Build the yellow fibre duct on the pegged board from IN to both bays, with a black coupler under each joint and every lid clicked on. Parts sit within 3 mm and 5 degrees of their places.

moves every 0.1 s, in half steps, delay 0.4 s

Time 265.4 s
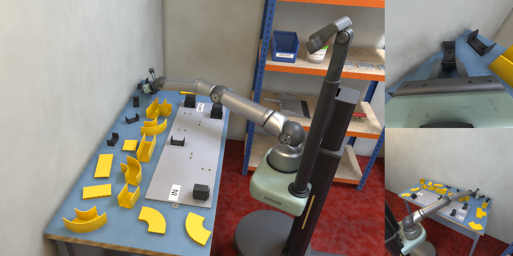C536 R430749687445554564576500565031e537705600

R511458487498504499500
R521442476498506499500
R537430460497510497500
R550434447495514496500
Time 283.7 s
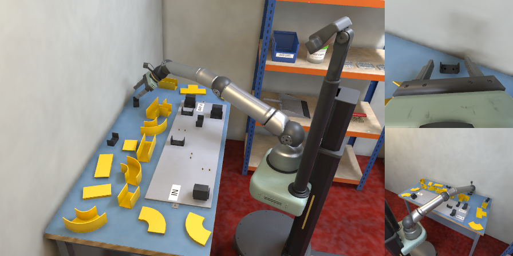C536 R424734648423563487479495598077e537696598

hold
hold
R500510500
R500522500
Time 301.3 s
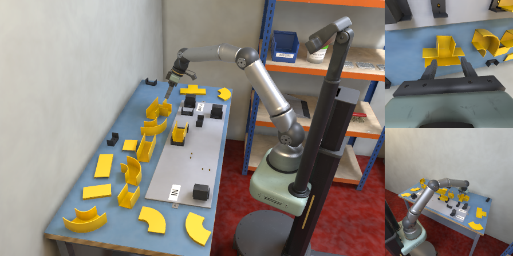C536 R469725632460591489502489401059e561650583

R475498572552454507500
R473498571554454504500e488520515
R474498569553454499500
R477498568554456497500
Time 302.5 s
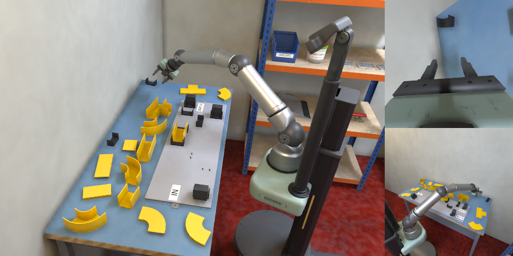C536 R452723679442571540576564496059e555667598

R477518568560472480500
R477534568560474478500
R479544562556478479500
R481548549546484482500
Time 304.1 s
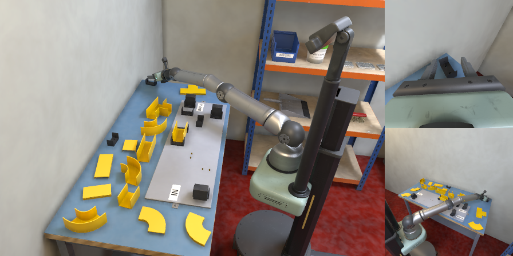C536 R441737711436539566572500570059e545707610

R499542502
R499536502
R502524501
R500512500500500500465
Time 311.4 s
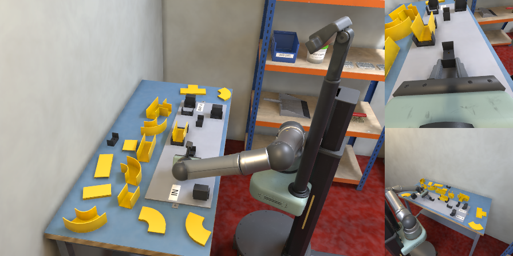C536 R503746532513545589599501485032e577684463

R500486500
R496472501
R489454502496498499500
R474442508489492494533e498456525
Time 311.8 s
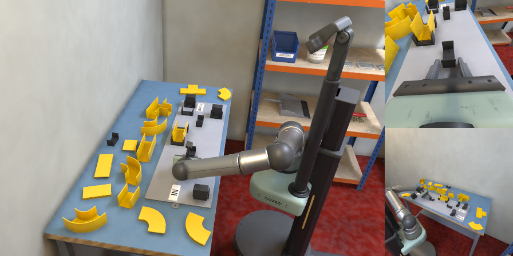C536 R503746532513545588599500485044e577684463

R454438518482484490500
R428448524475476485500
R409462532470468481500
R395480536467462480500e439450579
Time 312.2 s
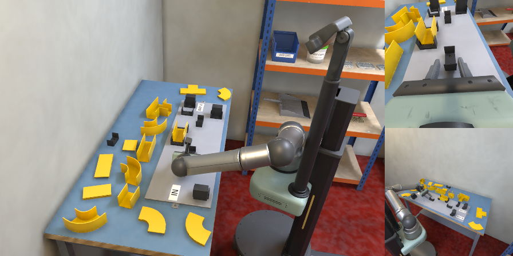C536 R501738532512547587599499487044e577677467

R388494538467456480500e435462584
R384504536468450483500e436470588
R382506536468448487500e437478592
R382506536472446490500e436486594
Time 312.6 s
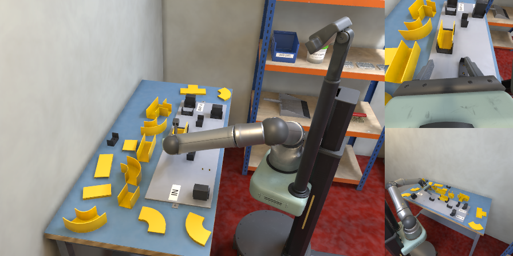C536 R484728538502563578599486509077e567664482

R380506535473444493500e437496599
R380506535475444498500e438508601
R382506536478442501500e440520602
R383510534482440504500e440532602
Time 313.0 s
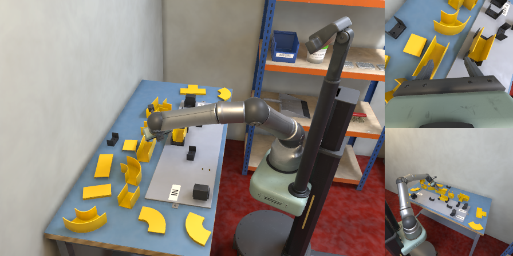C536 R459728546486580558586480548077e552660502

R383518532485442507500
R401526529489450509500
R427532521491462508500
R445534513493472508500e470546568
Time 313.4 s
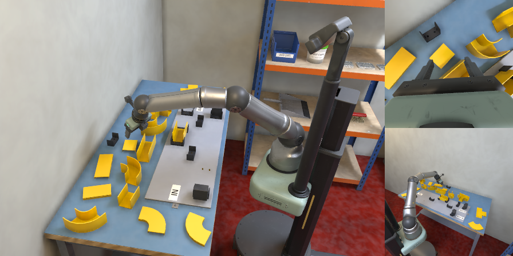C536 R433729554468589534557489582077e538664524

R464530507496482507500e482530557
R481520506497490503500e491518537
R492510499e496508518
Re499504504
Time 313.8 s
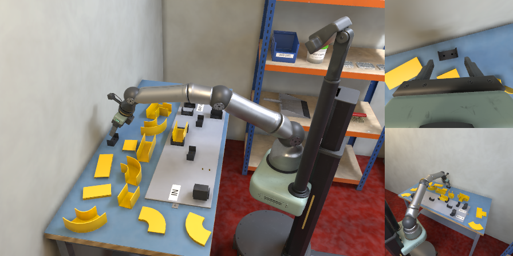C536 R413734560456588514527498596077e528676542

hold
hold
R500508500
R500516500
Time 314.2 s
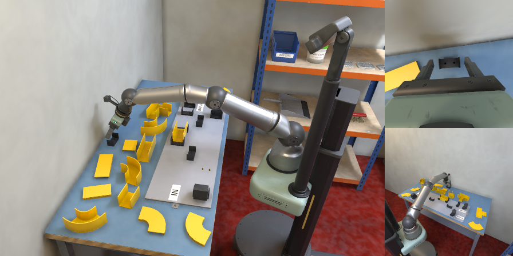C536 R409737561453588510520500598077e527678547

R500528500
R500536500499500502500
R500538500e499502510
R500530500e498504512
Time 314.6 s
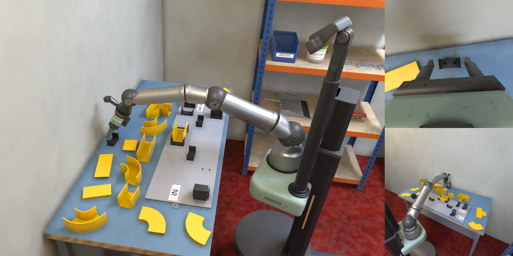C536 R409739561453588510520500598077e527679547

R500520500e498506506
R501512498502500501477e498502506
Re499500504
hold
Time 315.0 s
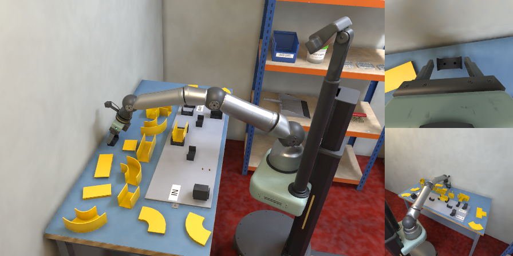C536 R409746561452587509520500598077e526680548

hold
hold
R500492500
R504480499498502499500
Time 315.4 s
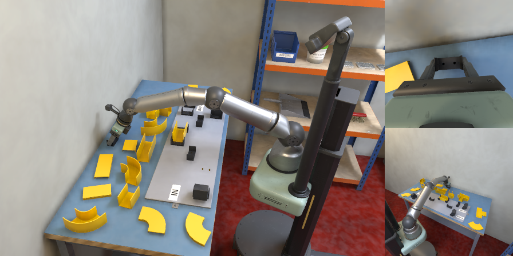C536 R409748561452587510520500598062e526680549

R517460493499506497500
R530442487497512497500
R548430478496518494500
R566432474496524492500
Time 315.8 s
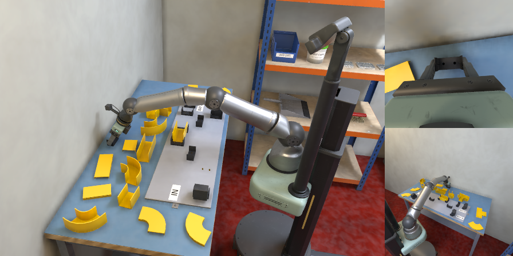C536 R410746560452587510521500598062e527679549

R581446467496532492500
R593464462494536492500
R601482459494540492500e562434447
R606494456495542490500e562444443
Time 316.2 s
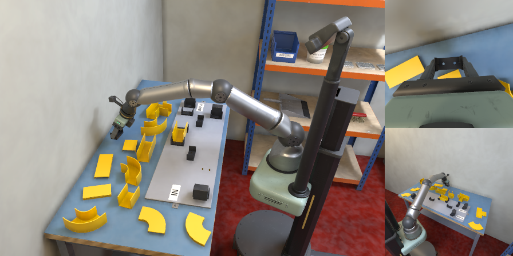C536 R420732556457589514534502594062e535665544

R609502453497542490500
R610502455498544493500
R610502455500544494500
R611502454502544494500
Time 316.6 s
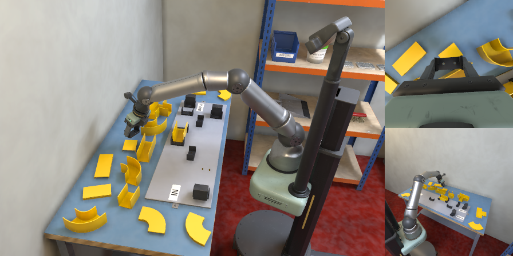C536 R442727547467592521560503580062e549650533

R611502454504544495500
R609500453503544497500
R609500455505544498500e557478471
R610502455507544498500
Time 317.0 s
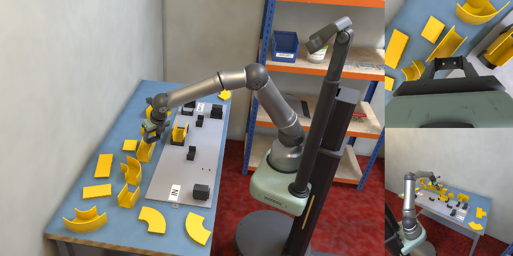C536 R466728538479593530583501556062e563641524

R609504453509544499500
R606510456509542499500
R599526458511540499500
R591540462510536501500
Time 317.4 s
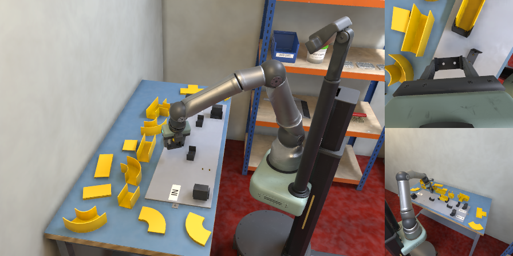C536 R491728528491592538597499526062e577635519

R572548468508528501500
R555550476506520502500e505510468
R532540486504512501500
R515522493502506501500
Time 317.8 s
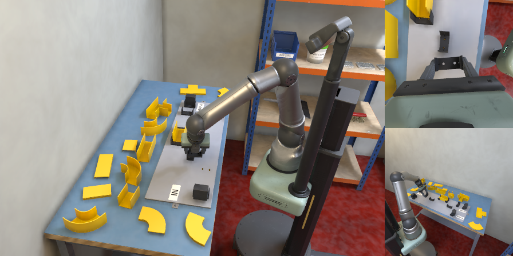C536 R513733519503589546600499496062e584633516

R503510499
hold
R500500500
hold
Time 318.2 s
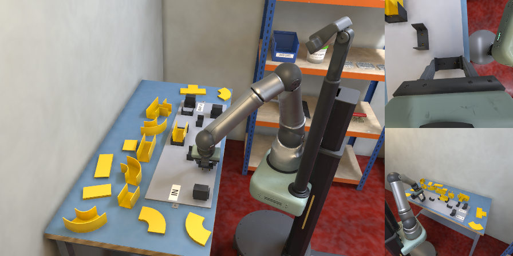C536 R521741516507588548599500485062e585635511

hold
R500506500501500498500
R500510500
R500512500
R500512500
R500512500
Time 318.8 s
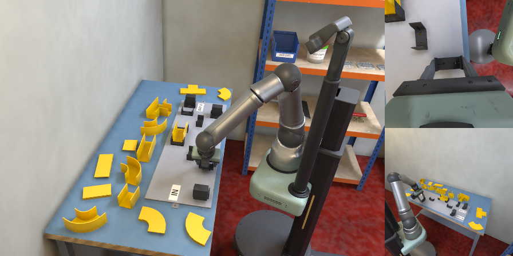C536 R521742515507588548599500485062e584635510

R500510500
R500508500
R500506500
hold
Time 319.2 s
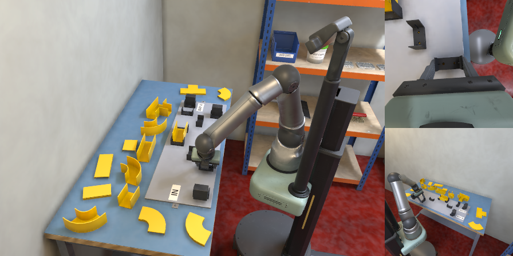C536 R521744515508587548599500485062e583636509

hold
R500502500500500500512
hold
hold
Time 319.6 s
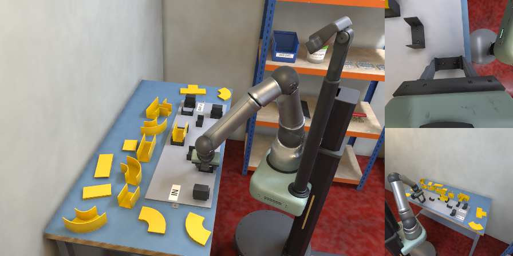C536 R521746515508587548599500485062e582637509

hold
R499496502
R499488502
R498472499
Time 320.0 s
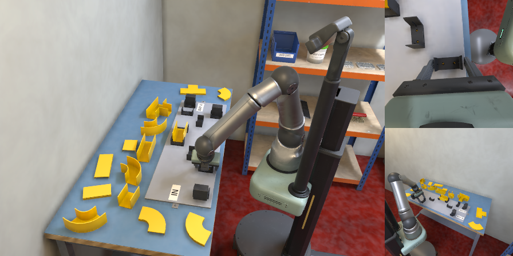C536 R521746515508587548599499485074e582637508

R492458497498498499500
R478446497496496499496
R459440496492492497500
R435442492487488495500
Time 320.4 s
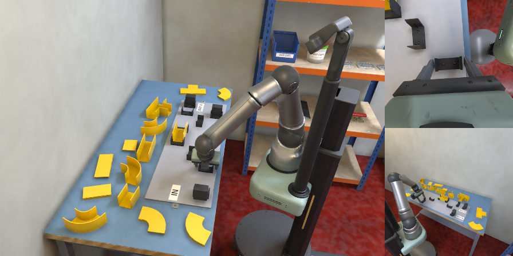C536 R521743515508587548599499485074e583636510

R415454490483484494500
R401472487480480495500
R392486488478478497500e437530491
R388494489476476496500e429540492
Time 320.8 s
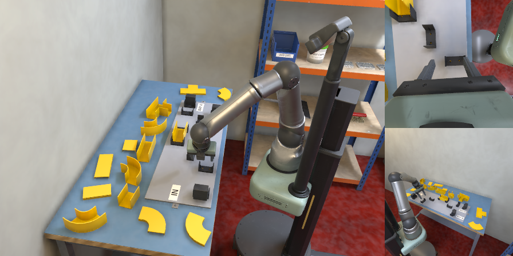C536 R512730514507590543600497491070e583634515

R386500486478476497500e419546502
R386504486477476499500e416550509
R384506486477474500500
R386512486477474500500
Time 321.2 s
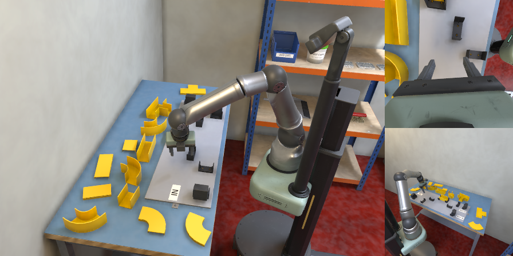C536 R488726511505596529599492509070e569641513

R390520488478476501500
R403528488480480502500
R424534489484484503500
R448532493489488502500
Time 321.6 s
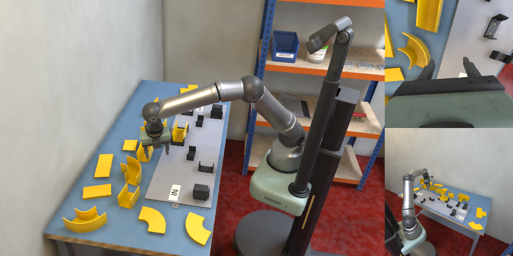C536 R463727508502599513596494529070e550654516

R472524495
R488514498497498501500
hold
hold
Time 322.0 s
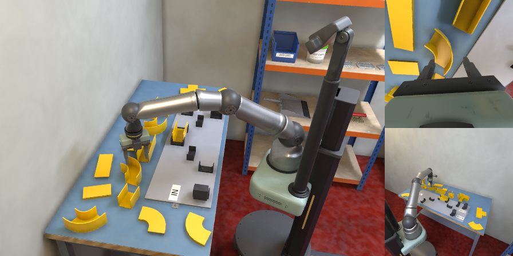C536 R446733506501600501591499541070e535670521

hold
R500508500
R500518500
R500532500
R500540500
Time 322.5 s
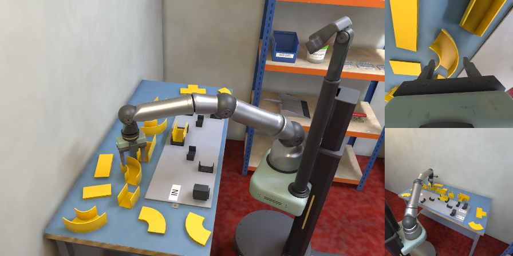C536 R445735506500600500591500542070e533672521

R499540502501500503500
R499536502
R500524500
R500514500500500500477
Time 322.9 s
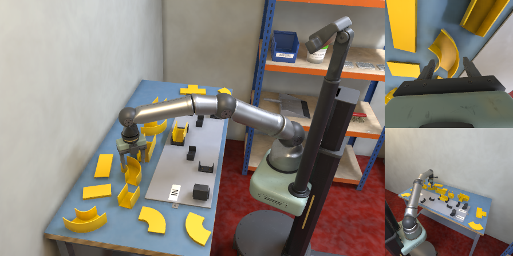C536 R444740506500600500591500542070e533673521

R500504500
R500502500
hold
R500500500
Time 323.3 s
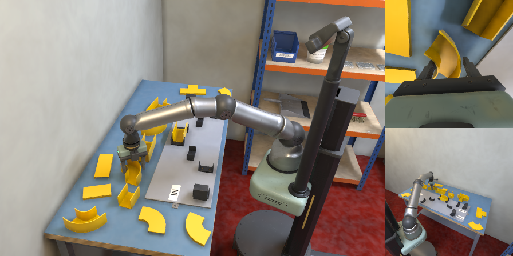C536 R444747506499600500591500542070e533673521

R500492500
R500480500
R503462503500502500500
R509448510500504500500e513478500
R521434524500510500500e526458505
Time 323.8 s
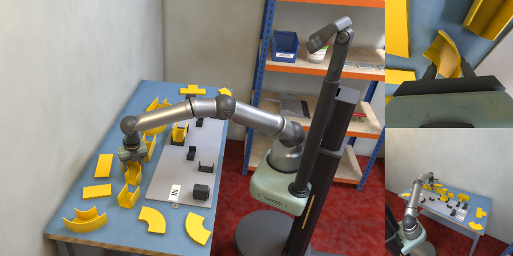C536 R444746506499600500591500542055e533673521

R534428537500516500500e538440513
R548436557500522500500e548428521
R561452569501526498500e557426524
R568470578499530497500e563428526
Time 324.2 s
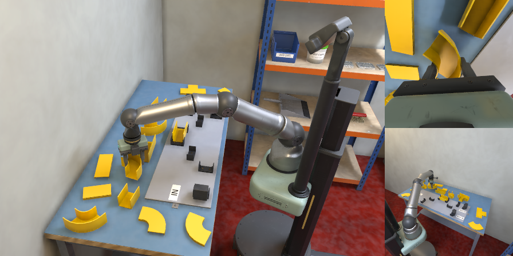C536 R447736509499600500592501538055e536667521

R573484582500534500500e563434526
R575494585500536500500e563442526
R576498587501534498500e559450526
R575500589501534498500e557456526
